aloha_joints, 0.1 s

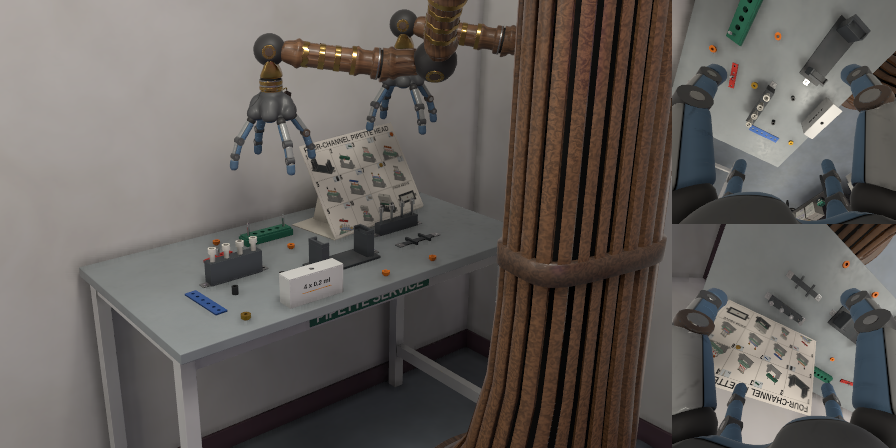R joints 22 44 -73 86 42 -99 -37, 665 -11 342, 0 0 -100, 0 100 0, 195, tips 0 -110 179, 109 0 179, 0 109 179, -109 0 179. L joints -37 43 93 104 -43 -98 26, 555 451 319, 0 0 -100, 0 -100 0, 195, tips 0 110 179, 110 0 179, 0 -110 179, -110 0 179. Torso joints 729. Base. Camera -1358 1245 909, 83 -43 -35, -46 -89 -1
[-0.649, 0.742, 1.620, 1.808, -0.748, -1.711, 0.452, 1.00, 0.000, 0.110, 0.179, 0.110, 0.000, 0.179, 0.000, -0.110, 0.179, -0.110, 0.000, 0.179, 0.385, 0.771, -1.282, 1.508, 0.741, -1.724, -0.639, 1.00, 0.000, -0.110, 0.179, 0.109, 0.000, 0.179, 0.000, 0.109, 0.179, -0.109, 0.000, 0.179, 0.729, 0.000, 0.000, 0.000]

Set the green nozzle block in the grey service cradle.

[-0.653, 0.742, 1.621, 1.810, -0.749, -1.711, 0.453, 1.00, 0.000, 0.110, 0.179, 0.110, 0.000, 0.179, 0.000, -0.110, 0.179, -0.110, 0.000, 0.179, 0.389, 0.770, -1.283, 1.511, 0.741, -1.725, -0.640, 1.00, 0.000, -0.110, 0.179, 0.109, 0.000, 0.179, 0.000, 0.109, 0.179, -0.109, 0.000, 0.179, 0.729, 0.013, 0.036, -0.105]
